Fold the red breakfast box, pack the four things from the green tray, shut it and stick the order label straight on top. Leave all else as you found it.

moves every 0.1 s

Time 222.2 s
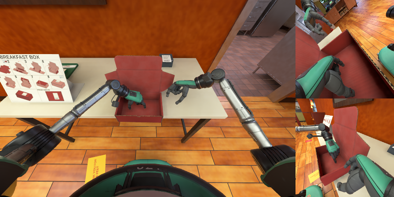C551 R534604334451579462437498577032t515514625i515579625m506543574r490541566l479539559e596586258 L482632338499600501400499493055t515501625i515406626m506456574r490459566l479461560e411583271 E500548

R513502506494516510500 Li500502499
R512502507495516510500
R512502507496516511500 Lt506495500
R512502506495516511500 Li500501500
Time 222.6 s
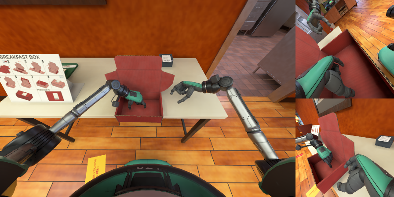C551 R539604336432567471457495590032t515514625i515579625m506543574r490541566l479539559e596589249 L482633338499600501400499492055t515501625i515406625m506456574r490459566l479461560e411583271 E500548

R512502506495515510500
R512502506495515510500 Li500501501
R512502506495516511500
R511503507495516510500
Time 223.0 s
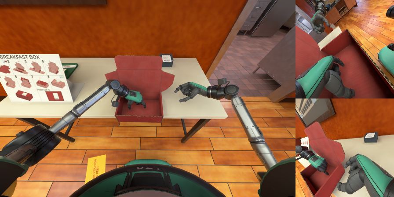C551 R545604339417554484479497598032t515514625i515579625m506543574r490541566l479539559e595591242 L482632338499600501400499492054t515501624i515406625m506456574r490459566l479461560e411583271 E500548

R510503510495515509500
R503502525497510507500
R495502543
R485501539500501500500
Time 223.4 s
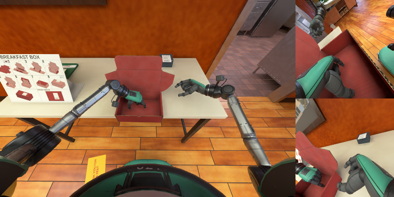C551 R545604351412546492491500600032t515514625i515579625m506543574r490541566l479539559e591593245 L482633338499600501400499492054t515501624i515406625m506456574r490459566l479461560e411583271 E500548

R476501518
R470501501 Lt505495501
R469500497
R476500490500502499500
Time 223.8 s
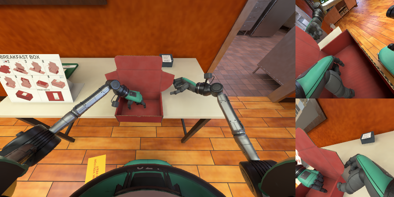C551 R533604352412547493491500600032t515514625i515579625m506543574r490541566l479539559e587594249 L482633338499600501400499492054t515501624i515406625m506456574r490459566l479461560e411583271 E500548

R485500481500504497500 Li501501501
R487500473500506495500
R483499471500507493500 Lt504495501
R475499474499508493500 Li500501500
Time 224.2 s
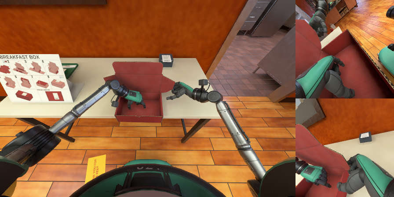C551 R528604341416554501501500600035t515514625i514584625m506543574r490541566l479539559e589595238 L482632338500600501400500492055t516501624i515407626m506456574r490459566l479461560e410583271 E500548

R469499479499508493500i501495500
R465499488500507494500i502493501
R465500495500505495500
R488501500499500499500i503490500 Li500499500
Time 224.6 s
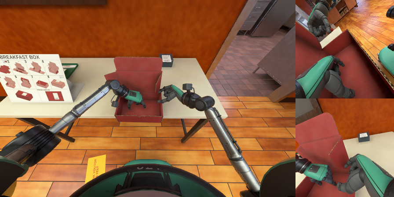C551 R516604337421561509511500599032t515514625i514579626m506543574r490541566l479539559e583599232 L482632338500600501400500492055t515501624i515406626m506456574r490459566l479461560e411583271 E500548

R523503504499494503500
R540502500500490500500 Li500500499
R535501490501488492500
R526502483500488486500i500503500
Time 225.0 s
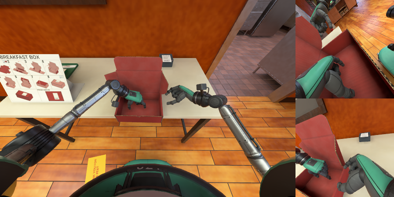C551 R530605334424565499498499600030t515514625i516575625m506543574r490541566l479539559e593593232 L482633338499600501400499492055t515501624i515406625m506456574r490459566l479461560e410583271 E500548

R522502481500488484500i499504500
R515502487500491488500
R507502495 Lt504495501
hold
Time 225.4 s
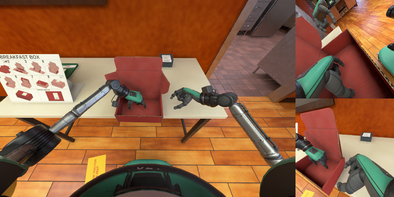C551 R536605328433574492488500599032t515514625i515579625m506543574r490541566l479539559e602587231 L482633338499600501400499492055t515501624i515406625m506456574r490459566l479461560e411583271 E500548

hold
R499500502 Li501500501
hold
R497500501500498498500 L496512497
R491500498502493494500 L492501497
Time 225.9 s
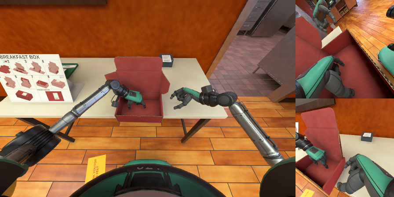C551 R535605328435576491486500599032t515514625i515579625m506543574r490541566l479539559e602587232 L481632338499600501400499492053t515499625i515405625m506456574r490459566l479461560e410583271 E500548

R484500494504488490500 L488490497
R481499492505485487500 L487478499t503499500i499501500
R481499491505485487500 L488470500t498503500
R481498490505485487500 L488469500t496504499
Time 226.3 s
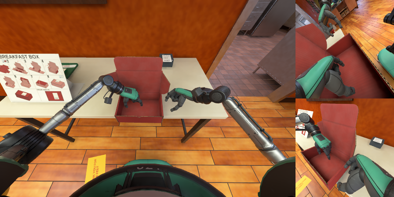C552 R528605324452586485465497594032t515514625i515579625m506543574r490541566l479539559e604585238 L477623337501600500400501492051t518498625i515406625m506456574r490459566l479461560e406581269 E500548

R481499490505484487500 L489470500
R481500491505484487500 L489471501t498502499
R481500493505485488500 L488473501498499500500
R481500496505487490500 L486479500495495499500
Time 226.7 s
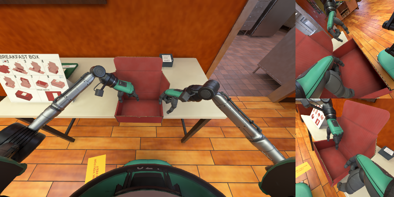C552 R521605321472595483445499583032t515514625i515579625m506543574r490541566l479539559e602585247 L472612337501600498400501490054t515500624i515406625m506456574r490459566l479461560e402577270 E500548

R481500499505488492500 L484486500492491497500
R481501502505489494500 L483492500489488496500
R481501504505489495500 L482495500487486496500
R481502505505489495500 L481497500486485496500
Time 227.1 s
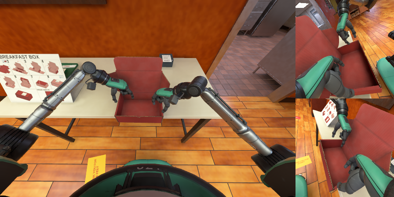C552 R513606322484598486432499573032t515514625i515579625m506543574r490541566l479539559e597586256 L465608337509598484404504472054t515501624i515406625m506456574r490459566l479461560e399575268 E500548

R480502505506489495500 L481496500487485496500
R480502505506490495500 L481496499487485496500
R481501505505490495500 L481496499487485496500
R482502505505490495500 L481496500487485495500
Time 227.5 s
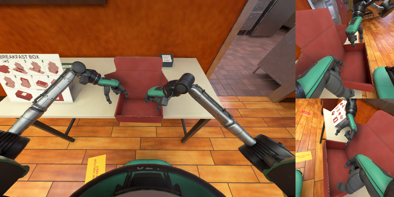C552 R505607324493599492421500562032t515514625i515579625m506543574r490541566l479539559e591586263 L457606336520593469413503451054t515501624i515406625m506456574r490459566l479461560e396574265 E500548

R485504506505492496500 L482498502488485494500
R488506506504494498500 L483500504489485493500
R492508506502496499500 L483500506490484492500
R493509506502497499500 L483501507491484491500
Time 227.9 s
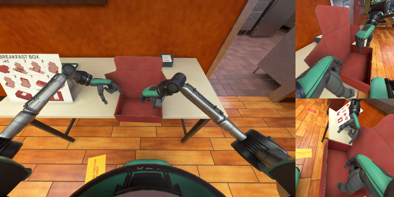C552 R501610327497600496417500555032t515514625i515579625m506543574r490541566l479539559e587586267 L451605337538584462427503432054t515501624i515406625m506456574r490459566l479461560e393574261 E500548

R494510506502497499500 L483502507492484491500
R493509506502497499500 L483502507492484491500
R493509506502497499500 L483501507491484490500
R494509506502497499500 L484501507491484490500
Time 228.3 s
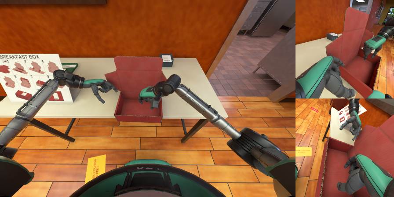C552 R498614330499600498414500551032t515514625i515579625m506543574r490541566l479539559e584587269 L444606340558573464445502417054t515501624i515406625m506456574r490459566l479461560e392575256 E500548

R494511506502497499500 L484502506492484491500
R496515504 L483502504493484490500
R498520502501499500500 L481502503494484489500e494501483
R500523500 L480502502495484488500
